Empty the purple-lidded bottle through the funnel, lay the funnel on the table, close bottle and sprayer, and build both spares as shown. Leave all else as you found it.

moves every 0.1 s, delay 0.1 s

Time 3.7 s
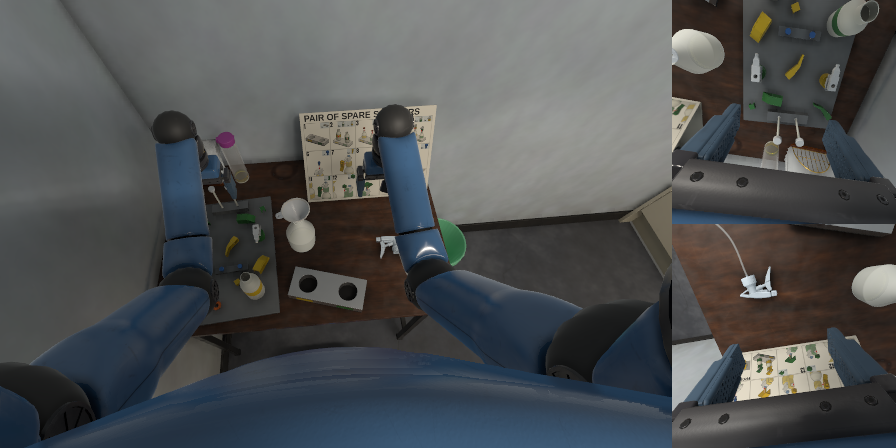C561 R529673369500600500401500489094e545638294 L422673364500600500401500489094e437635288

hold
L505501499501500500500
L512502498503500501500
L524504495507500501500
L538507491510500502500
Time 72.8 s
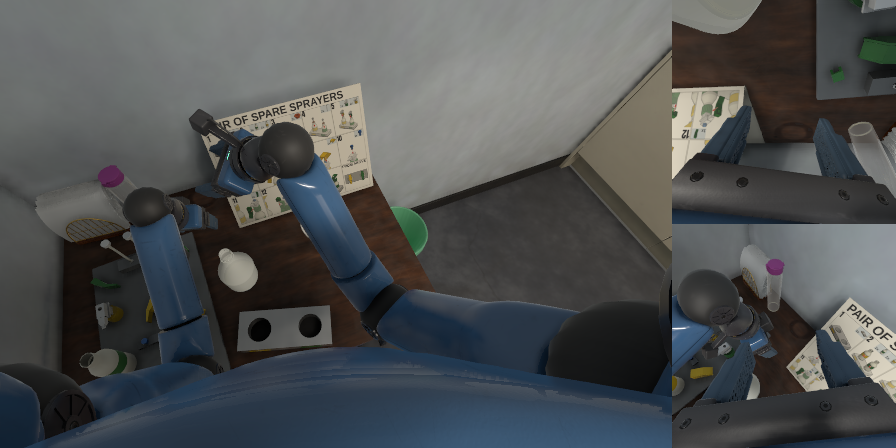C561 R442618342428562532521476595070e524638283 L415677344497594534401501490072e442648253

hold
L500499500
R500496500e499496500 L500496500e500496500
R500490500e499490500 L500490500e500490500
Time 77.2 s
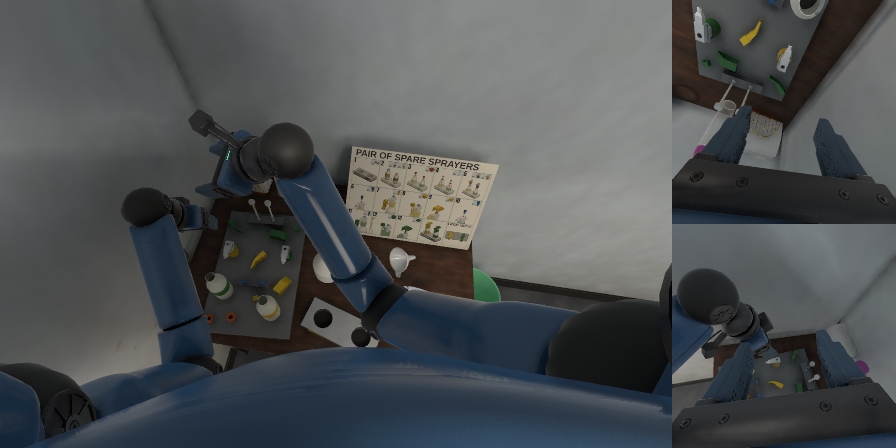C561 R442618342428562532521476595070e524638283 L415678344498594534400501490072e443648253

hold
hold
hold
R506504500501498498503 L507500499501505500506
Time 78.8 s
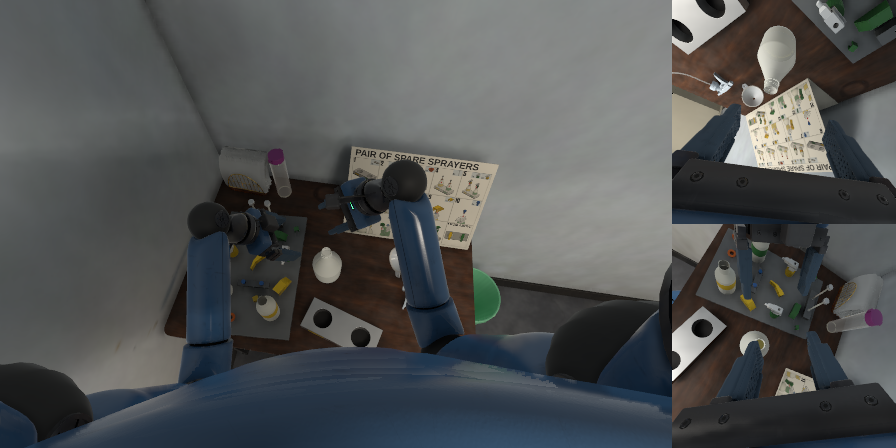C561 R499659338444582513459459581051e551648264 L473678336553582523460500592093e447649244

R552546487503484489500
R552546486502484489500
R551547485502483489500
R551548485501483488500
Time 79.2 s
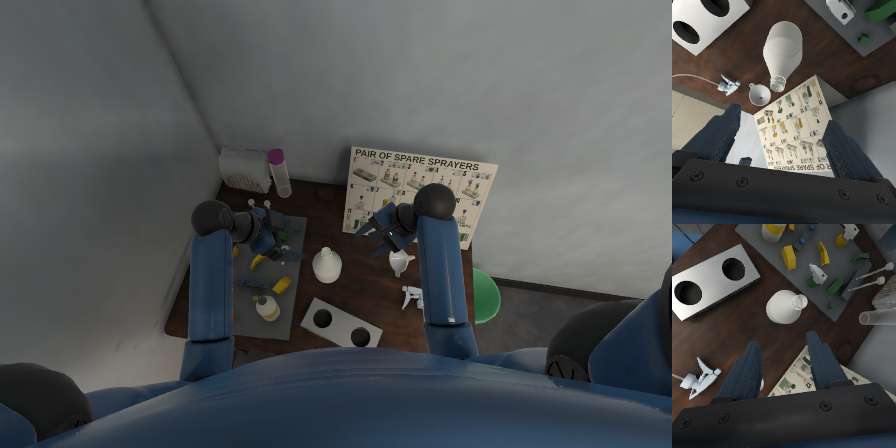C561 R522679332455589505434463566051e554649254 L475678336555581521463500593093e447649246

R551548484500483488500
R550548483499482488500
R549549482498481488500
R548551482496479487500
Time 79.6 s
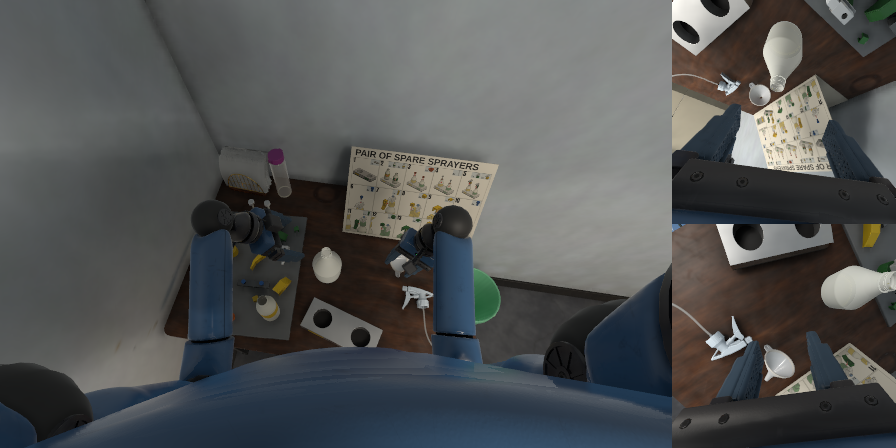C561 R547703324472596493412477542051e554649249 L475678336555581521463500593093e447649246

R546551482495478487500
R539546484494478488500
R531539485494479489500
R521528490496483492500
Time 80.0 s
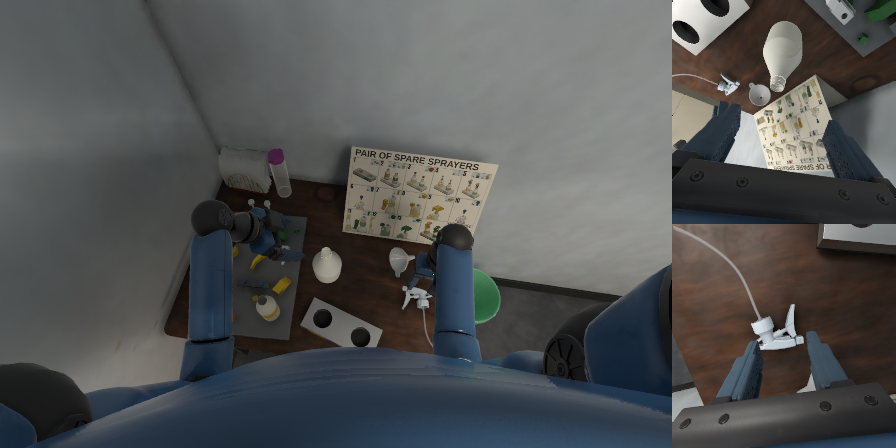C561 R562721317490597480402493516051e554649251 L475678336554581521463500593093e447649246

R512518495497488494500
R505508498
hold
R500500500
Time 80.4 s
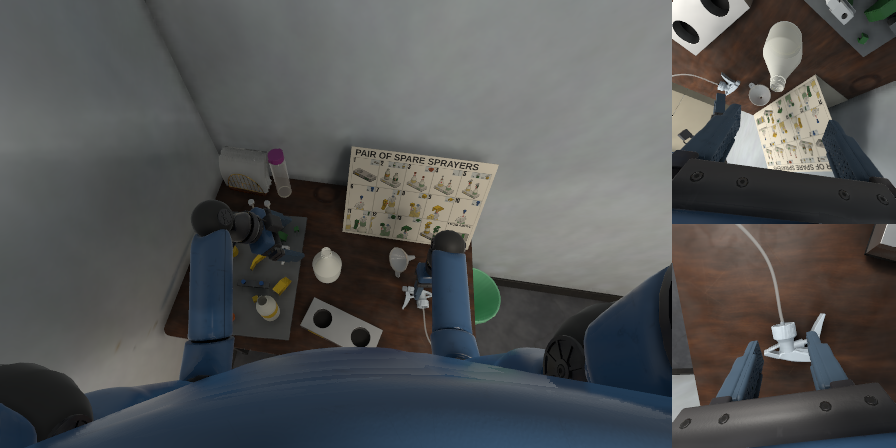C561 R567728315499597476400500501051e555649253 L475678336554581521463500593093e447649246

hold
R500501500500499500500
R500503499
R500506499
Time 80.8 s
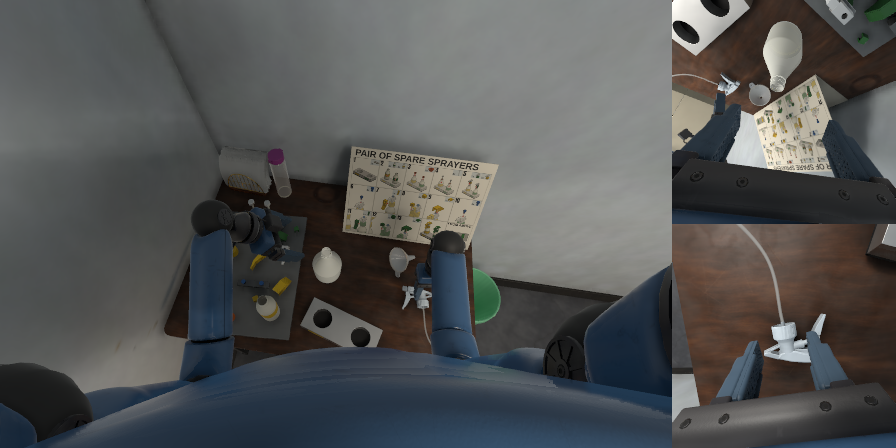C561 R567729315500597476400500501051e555649253 L475678336554581521463500593093e447649246

R500512498
R500518497500499500500
R500521495
R500521495
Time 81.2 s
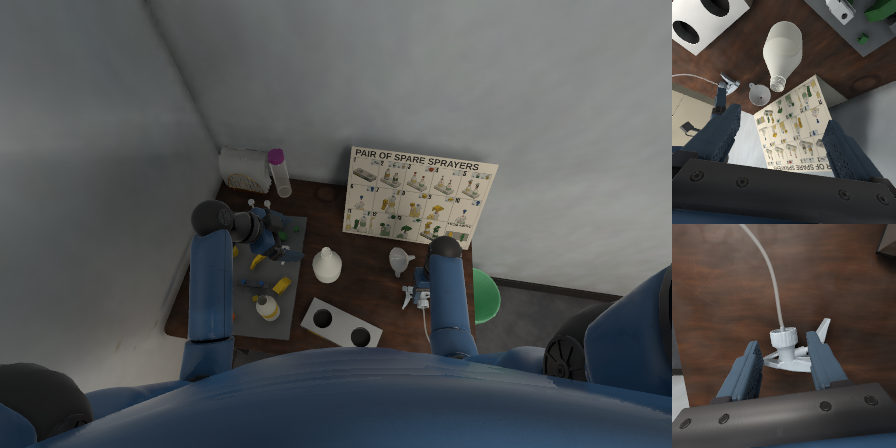C561 R567736313500597475400500500051e555649255 L475678336554581521463500593093e447649246

R500518496
R500513497
R500508497
R500504498
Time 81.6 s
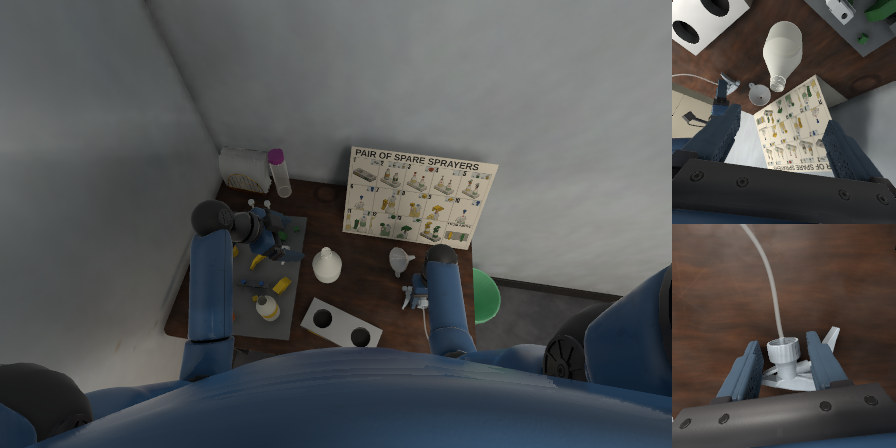C561 R567742312500597476400500500051e555649256 L475678336554581521463500593093e447649246

R500502499
hold
hold
R500500500501499500460
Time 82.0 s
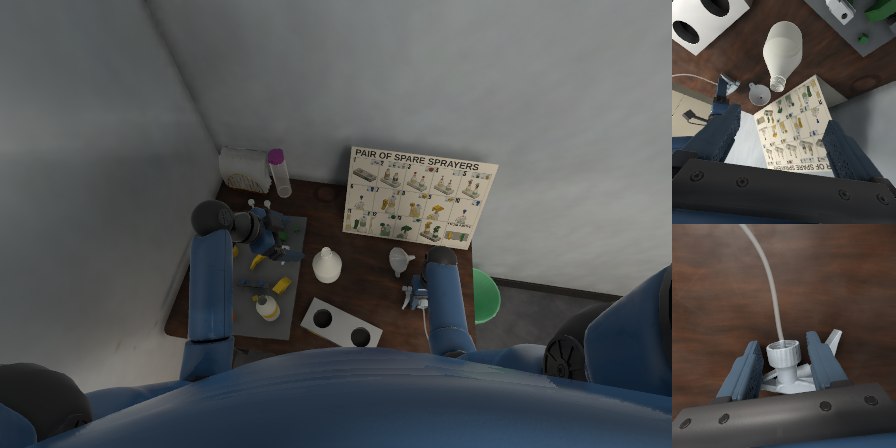C561 R567743312500597476400500500051e555649256 L475678336555581521463500593093e447649246

R500500500500499500460
R500499500500500500460
hold
hold
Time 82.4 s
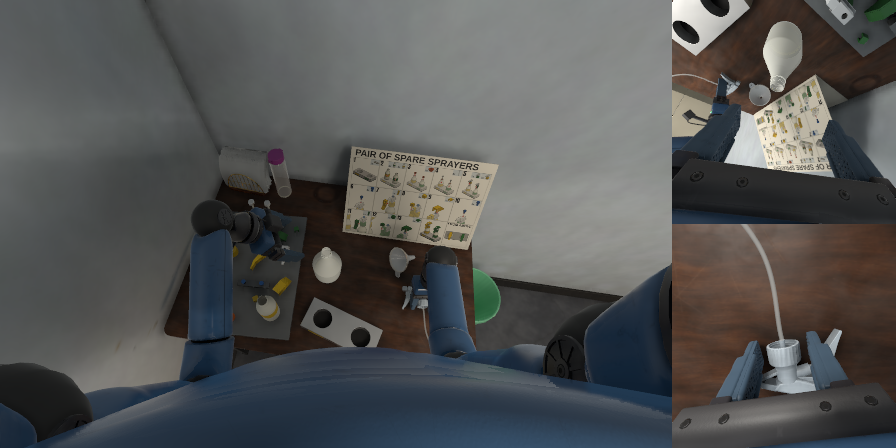C561 R567743312500597476400500499044e555649256 L475678336555581521463500593093e447649246

R500500500500500500464
hold
hold
hold
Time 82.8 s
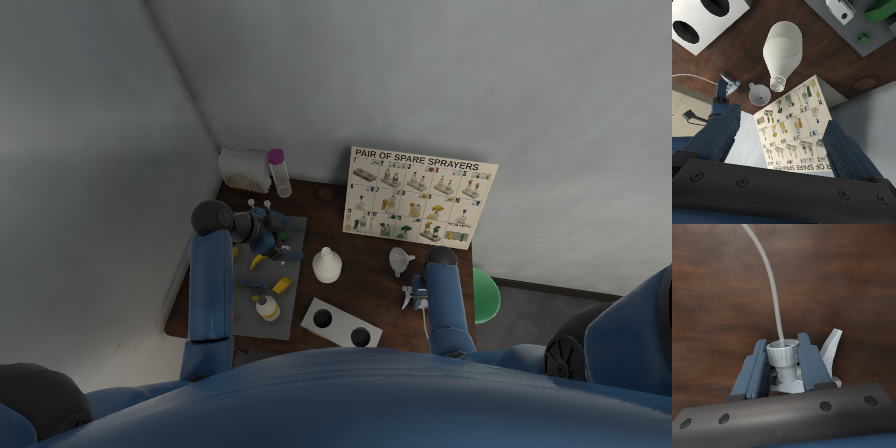C561 R567743312500597476400500499033e555649256 L475678336555581521463500593093e447649246

hold
hold
R500496500
R500491500
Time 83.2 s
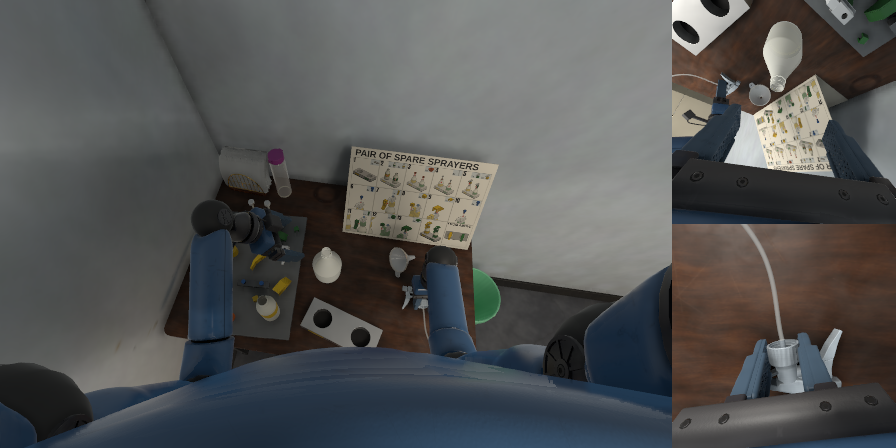C561 R567743312500597476400500499033e555649256 L475678336555581521463500593093e447649246

R500484499501500501500
R499476500502499503500
R495466503505497507500
R490458506508496511500
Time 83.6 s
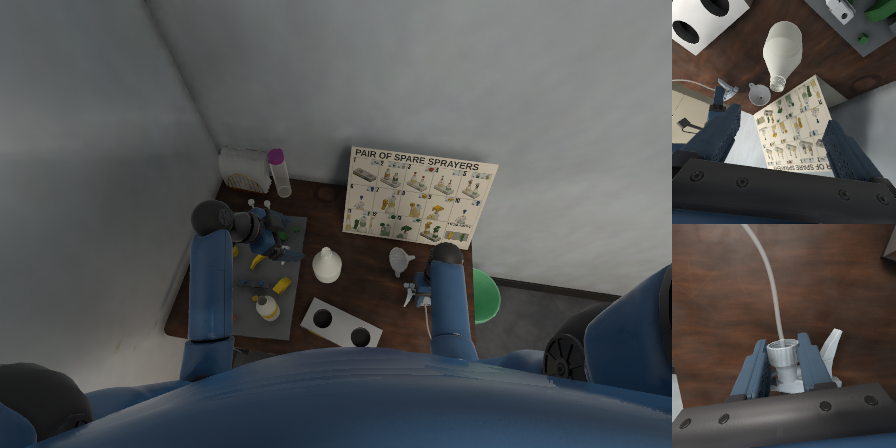C561 R566734312497598479400497498032e554649252 L475678336555581521463500593093e447649245

R484451510512495516500
R478446514515493520500
R471444518517492521500
R466443521518493521500
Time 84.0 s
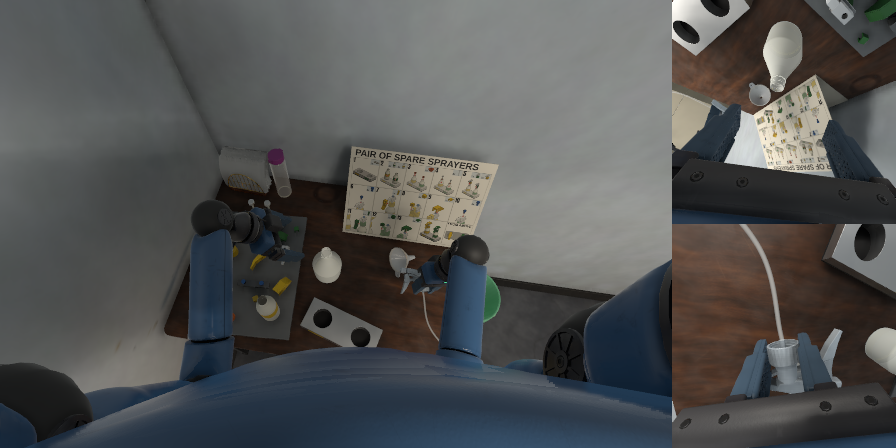C561 R557709318470595500406471484032e551648242 L475678336555581521463500593093e447649246

R462445523518493520500
R458447525518493520500
R454449526518494520500
R452450527518495519500
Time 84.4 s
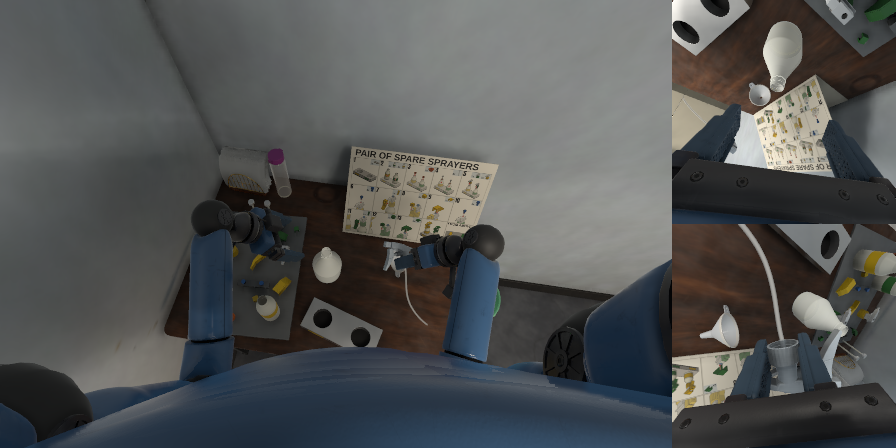C561 R541688327447583517418454467033e551648241 L475678336555581521463500593093e447649246

R450453527519495520500
R449456527519495521500
R447459528520496522500
R447463527522496524500
